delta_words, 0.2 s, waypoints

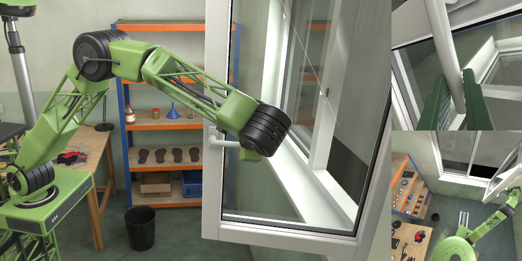R 137 412 828, -6 56 82, 9 -82 57, 16. Base. Camera 974, 0 40 91, 100 -1 0

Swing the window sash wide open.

R left 1 up 2 near 20 ccw 2 close 16 B500500500
